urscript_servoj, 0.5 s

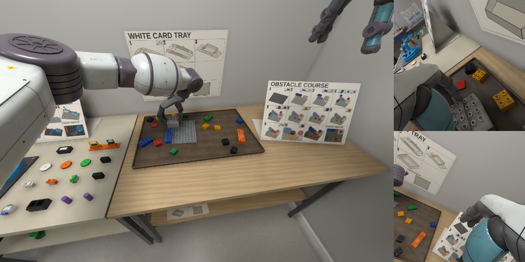R joints 135 63 -55 118 -94 106 -129, 601 -296 467, 0 0 -100, 100 0 0, 119, tips 21 -14 152, 30 130 154, 6 130 155. L joints 132 20 -115 75 85 -103 147, 850 162 61, 0 0 -100, 10 -99 0, 58, tips 21 -19 153, 30 -97 155, 6 -97 154. Torso joints 346. Base. Head 2 41. Camera 246 3 503, 75 2 -66, 3 -100 0
servoj([2.3500, 1.1052, -0.9593, 2.0669, -1.6451, 1.8464, -2.2507]) # right
rq_move(0) # right
set_thumb([0.021, -0.014, 0.152]) # right
set_index([0.030, 0.130, 0.154]) # right
set_middle([0.006, 0.130, 0.155]) # right
servoj([2.3124, 0.3559, -2.0004, 1.3052, 1.4808, -1.8048, 2.5623]) # left
rq_move(132) # left
set_thumb([0.021, -0.019, 0.153]) # left
set_index([0.030, -0.097, 0.155]) # left
set_middle([0.006, -0.097, 0.154]) # left
set_torso([0.346])
set_base([0.000, 0.000, 0.0000])
set_head([0.0315, 0.7202])

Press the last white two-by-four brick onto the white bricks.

servoj([2.3102, 0.3587, -1.9994, 1.3114, 1.4775, -1.8042, 2.5679]) # left
rq_move(163) # left
set_thumb([0.022, -0.047, 0.148]) # left
set_index([0.029, -0.078, 0.152]) # left
set_middle([0.006, -0.087, 0.152]) # left
set_base([0.000, 0.000, -0.0002])
